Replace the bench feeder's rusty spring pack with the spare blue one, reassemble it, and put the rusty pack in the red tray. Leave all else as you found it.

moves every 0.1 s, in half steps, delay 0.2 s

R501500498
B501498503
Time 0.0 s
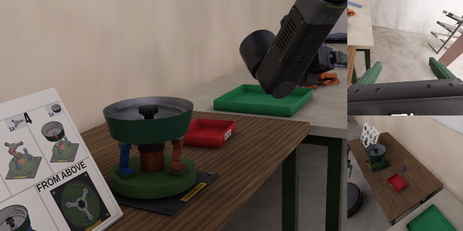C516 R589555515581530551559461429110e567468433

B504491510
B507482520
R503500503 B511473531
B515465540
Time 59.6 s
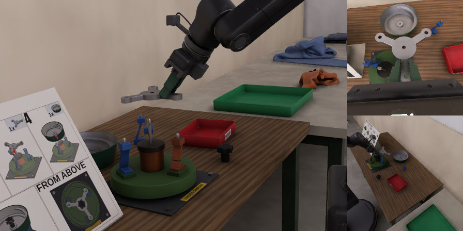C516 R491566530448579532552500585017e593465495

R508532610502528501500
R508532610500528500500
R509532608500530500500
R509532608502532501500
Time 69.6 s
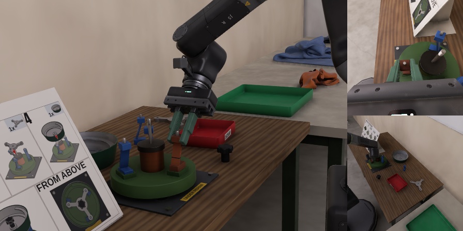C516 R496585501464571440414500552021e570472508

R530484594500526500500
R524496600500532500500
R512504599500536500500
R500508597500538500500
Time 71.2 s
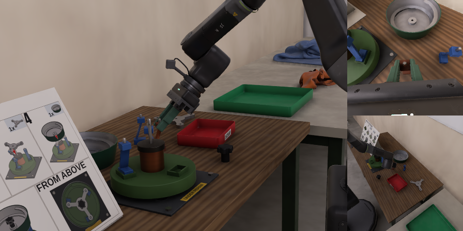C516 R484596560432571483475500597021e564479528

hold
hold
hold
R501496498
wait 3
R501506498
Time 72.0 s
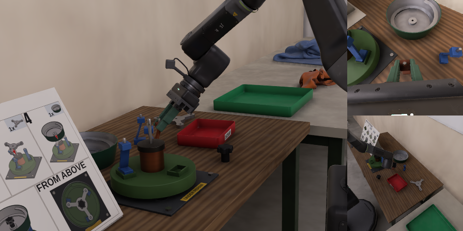C516 R484596559432571482475500597021e564479528

R501514498
R501518498
R503516497499500502519
R503510497
R503502499500500500500
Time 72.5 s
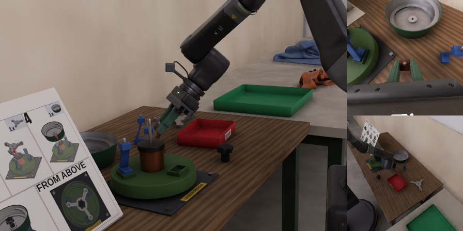C516 R483599559432571482475500597021e562481530

hold
hold
hold
hold
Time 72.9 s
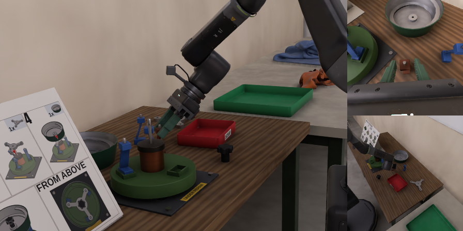C516 R484600559432571482475500597040e561481531

hold
R512480502
R524460504
R532450506
R529450509
R520452523500504500500
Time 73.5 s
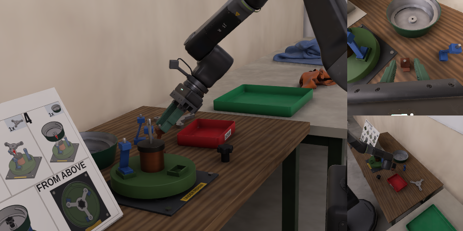C516 R487595560432571482475500597040e565479529

R508454540500508500500
R487468565500512500500
R466486584500518500500
R454500590500520500500
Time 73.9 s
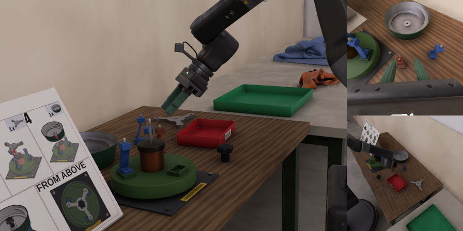C516 R490585567431571485479500598040e572475526

R452506583500520500500
R457516562502514501500
R465522537501510503500
R480516517
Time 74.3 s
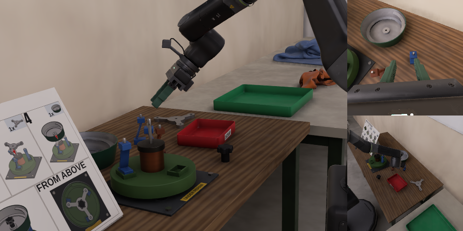C516 R480586585430571494492501600040e566480533

hold
hold
hold
R488518498501496498500
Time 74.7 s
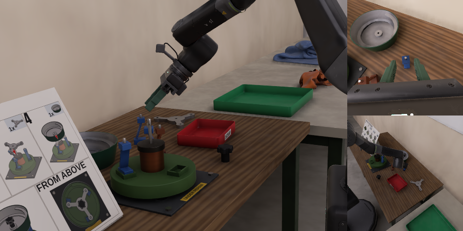C516 R476589589429570496495500600040e562484537

R477534499501492498500
R475540500500494500500
R480532498
R483528494
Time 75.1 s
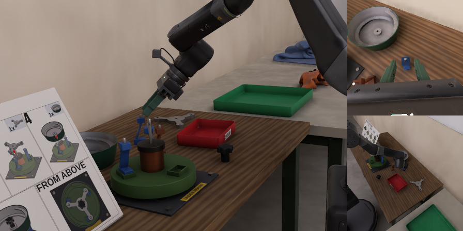C516 R473594589430571494492500600040e559487539

R482526496
R490516499
hold
hold
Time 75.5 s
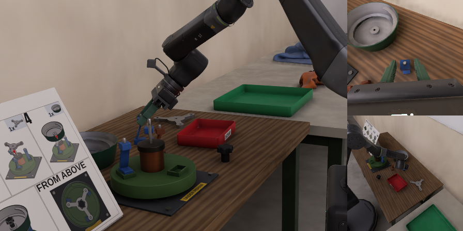C516 R469600589430571494491500600040e554491541

R501498496500500500460
hold
R501498498
hold
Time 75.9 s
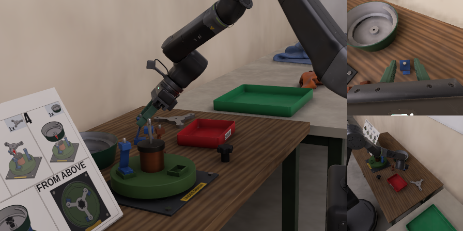C516 R469600589430571494491500600039e553492542

hold
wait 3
R503470497500498500500
R506440494500496500500
R517414480502490501500
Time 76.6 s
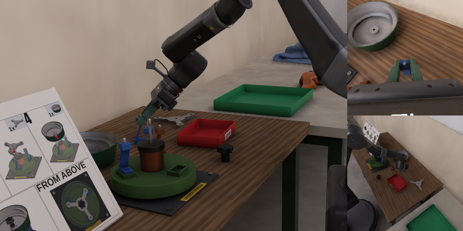C516 R469600589430571493491501600022e553492542

R531408464502486501500
R545416445500480500500
R555432430500476500500
R559450416500472500500
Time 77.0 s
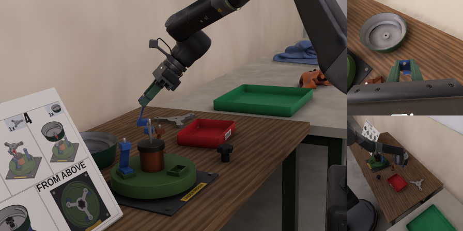C516 R473583584430571488483500599022e561484535

R560460406500470500500
R558470401498468499500
R555476396498466499500
R548480392500464500500
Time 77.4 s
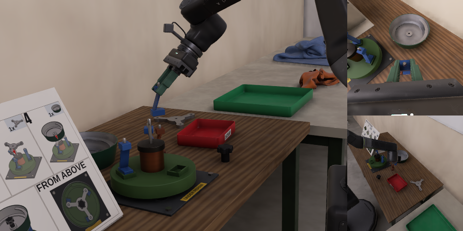C516 R486573566434571475464500593022e572475525

R541480389500464500500
R531482386500464500500
R524486384498464499500
R513490382497466501500
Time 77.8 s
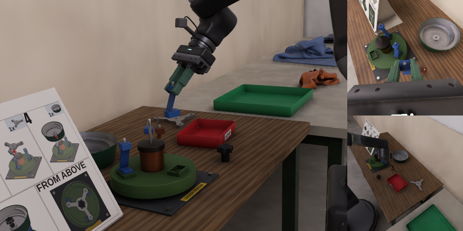C516 R495568543443571459442500581022e581470515

R506494384499468502500
R502508385500470500500
R496524391500474500500
R493552411498478499500
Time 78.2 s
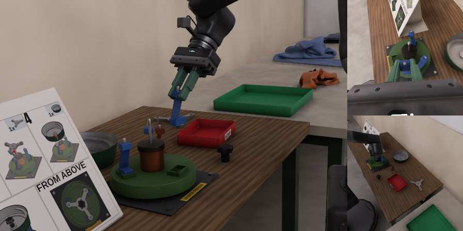C516 R498567519454571446424500565022e584467507

R494570435498482499500
R495572463500488500500
R499560485
R503534497
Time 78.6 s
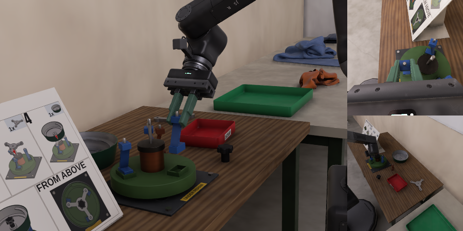C516 R496579502463571440415501552022e577469505

hold
R503498499
hold
hold
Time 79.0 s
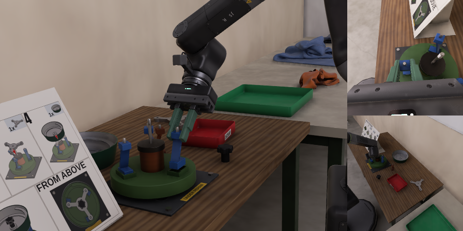C516 R496585501464571440414500552022e571471507

R502504501497498501500
R502510501
R501508503
R502502501
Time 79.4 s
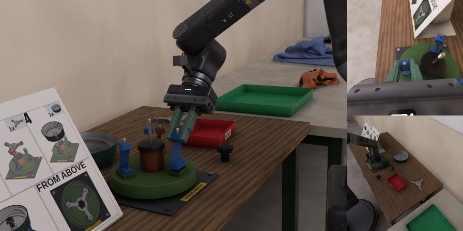C516 R496586501464570439414500551022e570472507

hold
hold
R503506499
R503512499
R500510500
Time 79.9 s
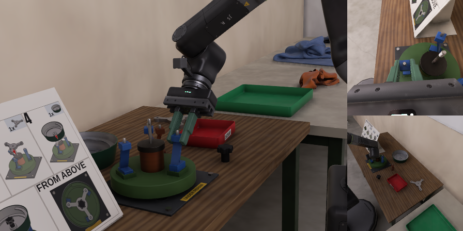C516 R496587501464570439414500551022e569472508

hold
hold
hold
R503500499502500501519
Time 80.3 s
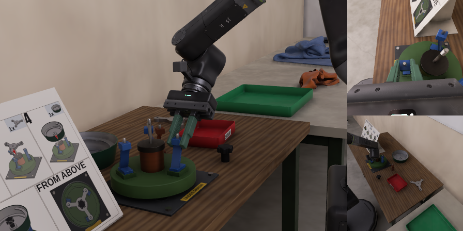C516 R496589501464570439414501551022e567473509

hold
R503500499500500500500
hold
hold
hold
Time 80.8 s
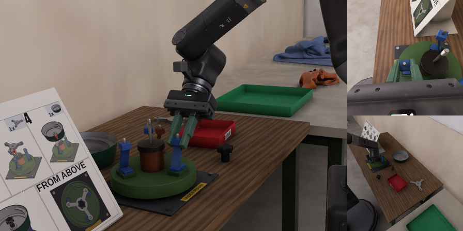C516 R496589501464571439414500551022e567473509

R504488506
R511466518
R517450526
R518444527
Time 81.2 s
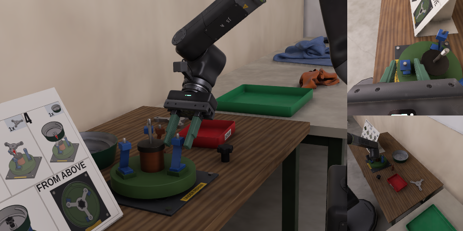C516 R496588501464571439414500551041e568473509

R517456544510492503500
R514474574525480508500
R509494600538466512500
R507510612552450515500
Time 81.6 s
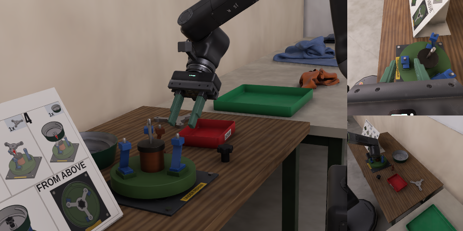C516 R500578508465572440413498549041e577469508

R506520611558438515500
R503522606561432512500
R504522598558426509500
R502520591557422506500
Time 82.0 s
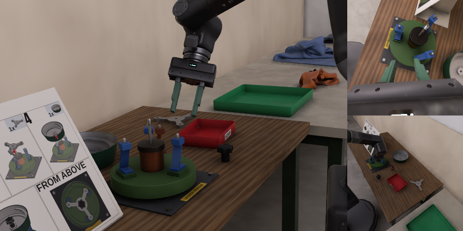C516 R501579531474586457403477513041e575470511

R503518587552420500500
R502516583549418497500
R501516580546416494500
R502516578545416492500
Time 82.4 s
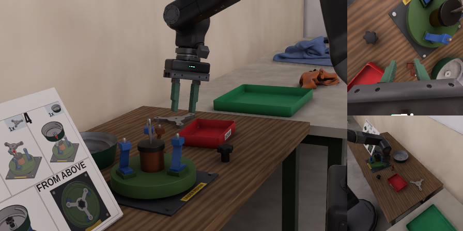C516 R502583551487598484415480451041e570473513

R501514574542414487500
R501514574538414481500
R499514573535414478500
R499514573533414475500
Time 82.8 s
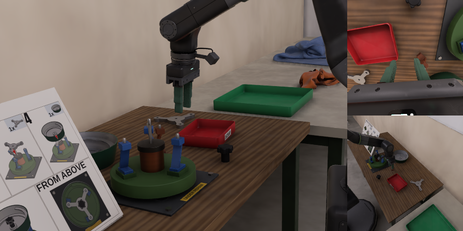C516 R502586568495599510460507408041e565475515

R502512572532414473500
R501512574531414470500
R498516575528414467500
R497518575526416464500
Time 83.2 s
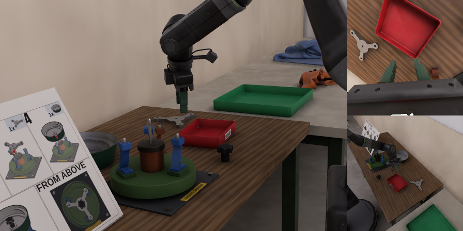C516 R501589584499595532524532408041e560479519

R498520577525416462500
R497522581526416460500
R497530587524418459500
R495542591522422459500
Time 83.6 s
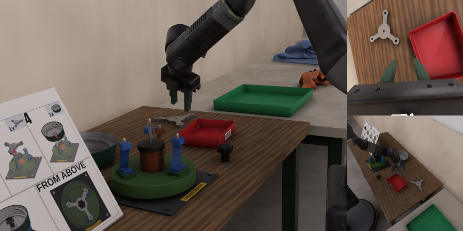C516 R501593601497587549580531449041e555483526

R495550580518434464500
R496554558513450473500
R498542533509470484500
R500522513504486493500
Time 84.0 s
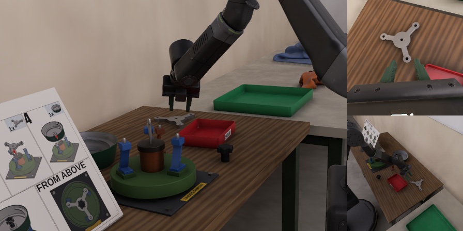C516 R500601620492581559600508503041e551491538

hold
hold
hold
R498510508
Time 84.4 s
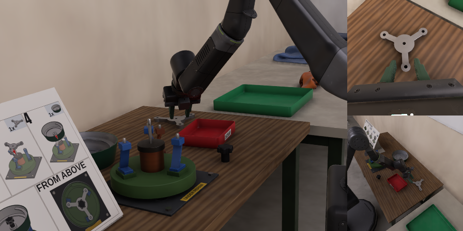C516 R499607624490579560598500518041e549495543

R496522518
R498526520
R499522515
R498518514
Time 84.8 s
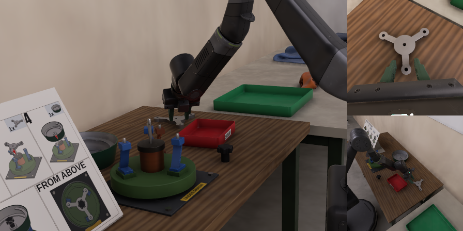C516 R499610627490579560598500517041e548498545

R498518512
R499510508
R501500503
hold
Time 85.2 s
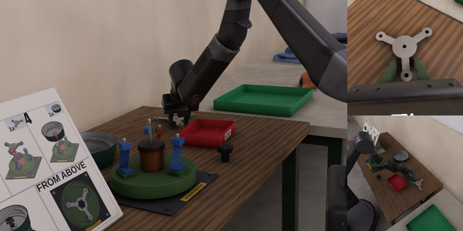C516 R498615630490579560598500517041e546502548

R501498496500502500460
hold
hold
hold
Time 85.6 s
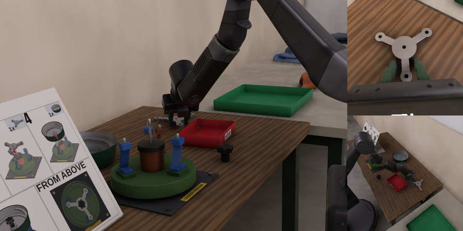C516 R498615630490579560599500517041e546502549

hold
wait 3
R502470494502498501500
R501442485502496501500
R498422461502492501500
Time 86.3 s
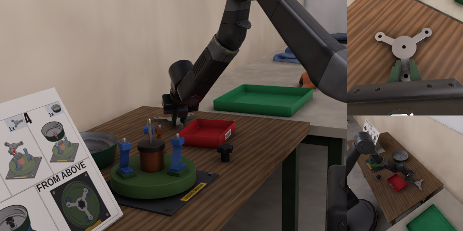C516 R498615630490579560599500517017e546502549

R497420438500488500500
R496426417500484500500
R495438406500482500500
R493448399500480500500
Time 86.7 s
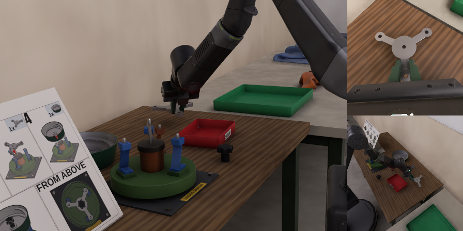C516 R498601623486579560597500522017e552492540

R492452396500478500500
R493456394500474500500
R493458394500472500500
R493460393500472500500
